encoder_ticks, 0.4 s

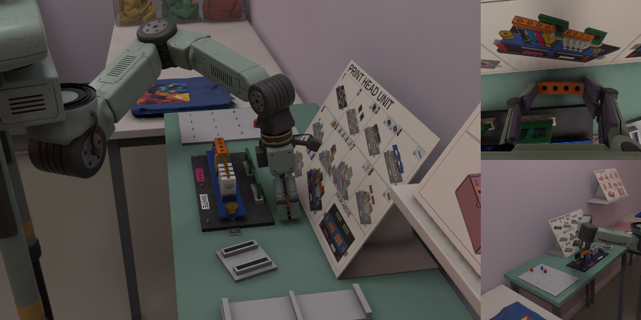R joints -48 108 86 124 80 79 -58, 638 -117 19, 13 -5 -99, -31 -95 0, 79. Torso joints 621. Base. Camera 182 -994 644, 33 82 -47, 93 -38 -1
1499,3273,3023,3453,2954,2951,1391,79,621,0,0,2048

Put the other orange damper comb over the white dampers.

1479,3290,2971,3452,2911,2981,1402,70,620,0,0,2048
